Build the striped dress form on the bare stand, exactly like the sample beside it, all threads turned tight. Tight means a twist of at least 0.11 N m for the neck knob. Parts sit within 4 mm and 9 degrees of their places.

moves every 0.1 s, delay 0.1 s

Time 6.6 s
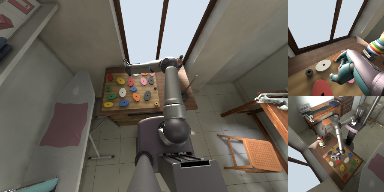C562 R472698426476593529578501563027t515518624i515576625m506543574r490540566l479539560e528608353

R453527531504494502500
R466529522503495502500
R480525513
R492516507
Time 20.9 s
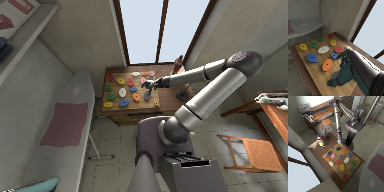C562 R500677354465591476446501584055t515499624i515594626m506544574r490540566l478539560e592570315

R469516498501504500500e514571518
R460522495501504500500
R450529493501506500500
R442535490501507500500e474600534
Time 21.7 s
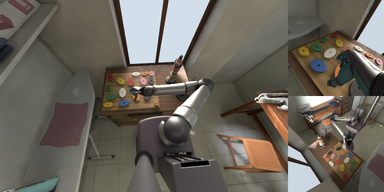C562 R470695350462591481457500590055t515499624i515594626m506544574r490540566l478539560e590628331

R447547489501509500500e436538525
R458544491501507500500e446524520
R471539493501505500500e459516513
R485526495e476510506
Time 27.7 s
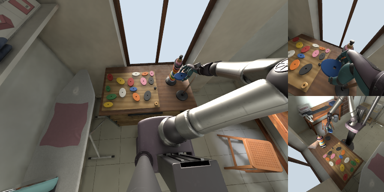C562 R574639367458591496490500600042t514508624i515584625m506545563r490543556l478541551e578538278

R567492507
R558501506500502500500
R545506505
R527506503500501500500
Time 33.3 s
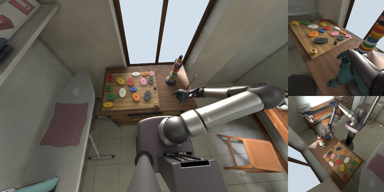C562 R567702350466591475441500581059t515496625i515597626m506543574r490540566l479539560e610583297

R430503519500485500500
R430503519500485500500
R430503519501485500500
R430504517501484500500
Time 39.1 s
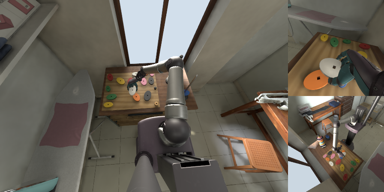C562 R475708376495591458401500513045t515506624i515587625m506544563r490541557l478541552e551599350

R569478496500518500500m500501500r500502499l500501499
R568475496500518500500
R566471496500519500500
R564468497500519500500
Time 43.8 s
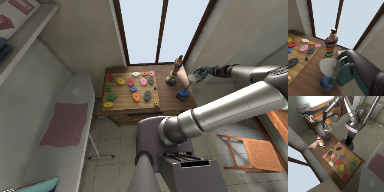C562 R600653370459591496492500600045t516506624i515587625m506545563r490543556l478542551e592551284

R500568499
R499569499
R499569498t499519499
R499569498
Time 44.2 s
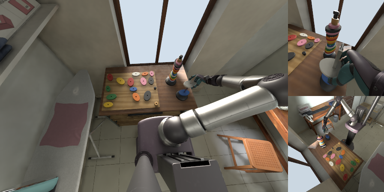C562 R600679370459591496492500600045t516506624i515587625m506545563r490543556l478542551e605568289

R499567499
R499560499
R499550499
R499537499
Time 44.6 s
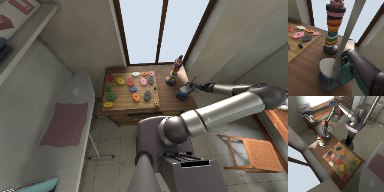C562 R600698370459591496492500600045t515506624i515587625m506545563r490543556l478542551e611581291

R499526499
R499514499
R499506499
hold
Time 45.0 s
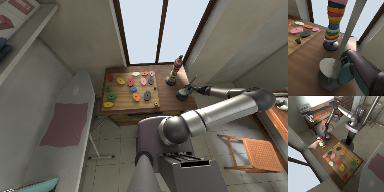C562 R600706370459591496492500600045t514506624i515587625m506545563r490543556l478542551e614590292

Rt502519499
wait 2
R499499499t501509500i501491500
R500497499t499500500i500500501
R502485500500501500500t499498500i500502500
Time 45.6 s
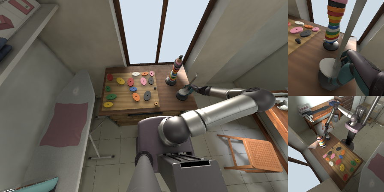C562 R600707370459591497492500600046t515506624i515587625m506545563r490543556l478542551e614591292

R504469501500502500500t500496500i500504500
R506450502500503500500t500490500i500510499m500499503r500499502l500499501e486457495
R505437502500504500500t500492500m500499507r500496504l501497503e481448493
R505430503500506500500t500495500i500505500m500498507r500499505l500499504e476443491
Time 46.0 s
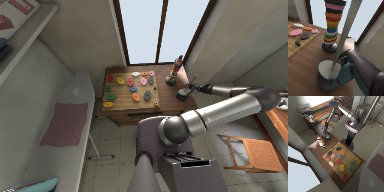C562 R601699371459591497494500600053t515501625i515593626m506545563r490543556l478542551e612584291

R503427503500506500500m500499507r500499503l500499503e472444490
R502426503500507500500m500500505r500501505l501499506e469445489
R500426504500507500500e465447489
R495426505500509501500e461449489
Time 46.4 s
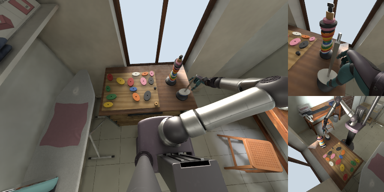C562 R603672372459591501502500600060t515496625i515598625m506543573r490541563l479539557e601561287

R488428506500510501500r500500502
R475433508500513500500r500499501
R462441510500516500500r500499501
R448455512500518500500r500499501
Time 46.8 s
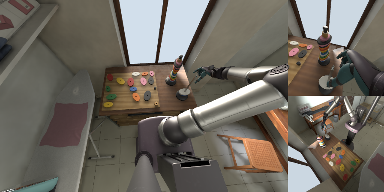C562 R600651375459591505512500599060t515495625i515598625m506544574r490541565l479539559e590548284

R438470513500520501500
R432487514500520500500
R429499513500520500500
R428508513501520500500
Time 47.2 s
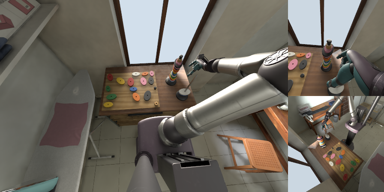C562 R579639380462591515536501593060t515496625i515598625m506544574r490540566l479539559e569535283

R429513513501520500500
R430518514500519500500
R432522514500519500500
R433526515500518500500e490512544
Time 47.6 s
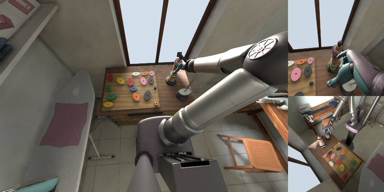C562 R559643385465591522554500584060t515496625i515598626m506544574r490540566l479539559e563533288

R434528514500518500500e495519552
R436531514500518500500
R436532514500518500500
R437534514500518500500
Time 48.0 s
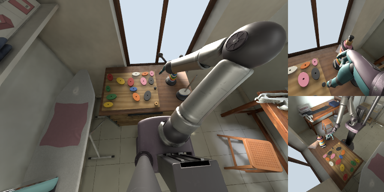C562 R537652390470591529570501571060t515496625i515598626m506544574r490540566l479539559e560538304

R437535515500517499500
R438537515500517499500
R438538514501516500500e458550558
R439539514501516500500
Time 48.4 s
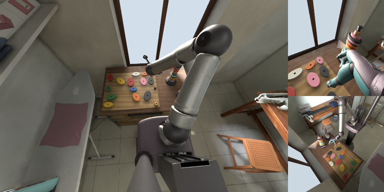C562 R516664396477591534583500555060t515496625i515598626m506544574r490540566l479539559e551551325

R440540513501516500500
R442541514500516500500
R443543514500516500500
R444545514500515500500
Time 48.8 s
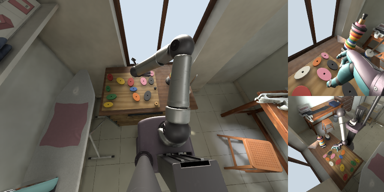C562 R494679402484591539593500537060t515496625i515598626m506544574r490540566l479539559e530573343

R445546513500514500500
R447548513501514500500
R449549513501513500500
R452552513501513500500
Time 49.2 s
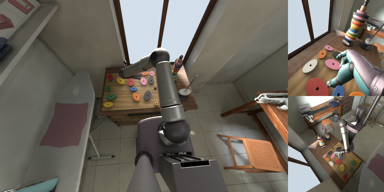C562 R478693406491591540597500523060t515496625i515598626m506544574r490540566l479539559e516589348

R456552512501511500500
R467547508501509501500
R479539505
R491524503501503501500
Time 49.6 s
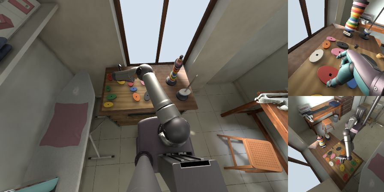C562 R462712410497591542600500508060t515496625i515598626m506544574r490540566l479539559e496618344

hold
hold
hold
R501499499
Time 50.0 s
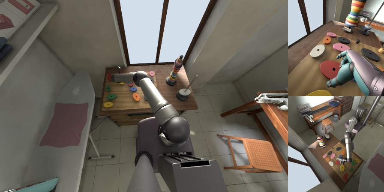C562 R460717411497591542600500507060t515496625i515598626m506544574r490540566l479539559e494622343

hold
hold
hold
R502499499
R503499499
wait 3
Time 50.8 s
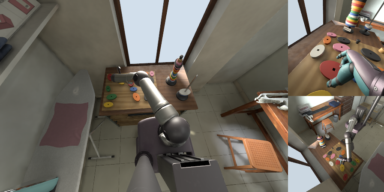C562 R461717411497591542600500507060t515496625i515598626m506544574r490540566l479539559e495622343

hold
R501508499t500504500i500495500
R501516499
R501519498t500504500i500496500
R501514499t500504500i500496500
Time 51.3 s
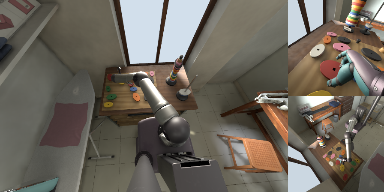C562 R461719411497591542600500507055t515499625i515594626m506544574r490540566l479539559e494624342

R501507499t500504500i500496500
Rt500504500i500496500
Rt500504500i500496500
Rt500503500
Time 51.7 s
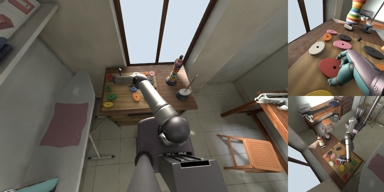C562 R461723411497591542600500507049t515503624i515589625m506544574r490540566l479539559e493627341

Rt500509500i500490500m500500498r500500498l500501498
Rt501516500i501484500m500500497r500500497l500500497
Rt501518500i501483500m500500497l501500497
Rt500520499i501482499m500500497r500500497l501500497
Rm500500497r500500497
R502497499m500500497l500500498
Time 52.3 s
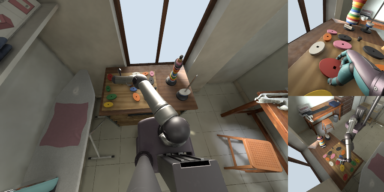C562 R461723411497591542600500507047t515504624i515588625m506544570r490540562l479539555e493627341

R505486498500499500500t500519499m500500497r500500497l500500498
R510471497500496500500
R520455495500491500500t501518499m500500497r500501497l500501498
R531446491500487500500
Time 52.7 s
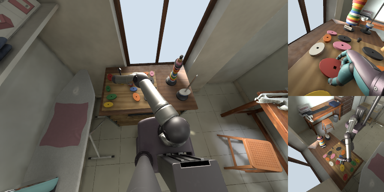C562 R462719411497591542600500508047t514504624i515588625m506544567r491540559l479539553e495623343

R541443488500483500500m500500497
R547444486500480500500m500501498r499501499l500501499
R551448484499479500500
R553451483499479500500
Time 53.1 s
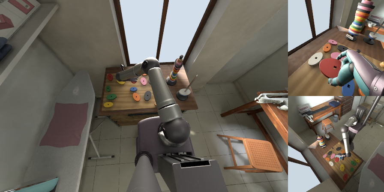C562 R472702408489590541597500525047t514504624i515588625m506544563r490541557l479540552e511597348

R555453482499480500500r500501499l500501499
R557455481500481499500
R558456481500482499500
R558458481500483500500e554446465
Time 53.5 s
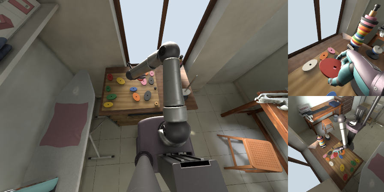C562 R492684402479590537587500550047t514504624i515588625m506545563r490542556l478542551e534569341

R559459482499484500500e553450460
R559460482499484500500
R560460482500485500500
R560460482500485500500
